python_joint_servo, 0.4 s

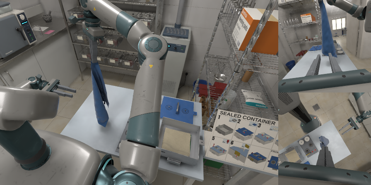R joints 119 -1 -83 64 -58 105 -68, 555 111 498, -11 8 -99, 63 77 -1, 2. L joints 28 64 -29 91 146 -72 95, 554 319 216, 10 -98 -18, -99 -10 0, 35. Torso joints 768. Base. Camera -52 -285 912, 71 19 -68, 27 -96 2
right.servo_j([2.073, -0.011, -1.451, 1.117, -1.013, 1.831, -1.192])
right.gripper.move(0.002)
left.servo_j([0.485, 1.117, -0.507, 1.589, 2.546, -1.249, 1.659])
left.gripper.move(0.035)
torso.move(0.768)
base.move(0.000, 0.000, 0.000)

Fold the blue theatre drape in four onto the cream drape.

right.servo_j([2.082, 0.000, -1.462, 1.138, -1.009, 1.805, -1.097])
right.gripper.move(0.003)
left.servo_j([0.424, 1.121, -0.448, 1.644, 2.517, -1.203, 1.493])
left.gripper.move(0.030)
